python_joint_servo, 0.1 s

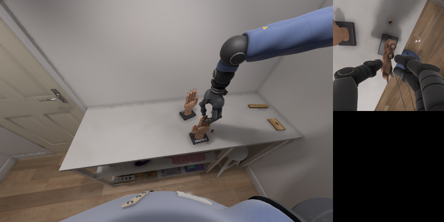R joints 124 43 -124 135 -68 12 -32, 548 -220 1109, -2 -1 -100, -88 -47 3, 24, tips 0 -25 176, 15 22 178, -15 23 178. Torso joints 795. Base. Camera 135 -4 1608, 67 3 -75, 4 -100 0
arm.servo_j([2.168, 0.751, -2.159, 2.350, -1.181, 0.214, -0.556])
arm.gripper.move(0.024)
arm.move_thumb(0.000, -0.025, 0.176)
arm.move_index(0.015, 0.022, 0.178)
arm.move_middle(-0.015, 0.023, 0.178)
torso.move(0.795)
base.move(0.000, 0.000, 0.000)

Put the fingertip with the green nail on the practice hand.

arm.servo_j([2.195, 0.757, -2.143, 2.352, -1.197, 0.252, -0.592])
arm.gripper.move(0.039)
arm.move_thumb(0.000, -0.032, 0.176)
arm.move_index(0.015, 0.030, 0.178)
arm.move_middle(-0.015, 0.031, 0.178)
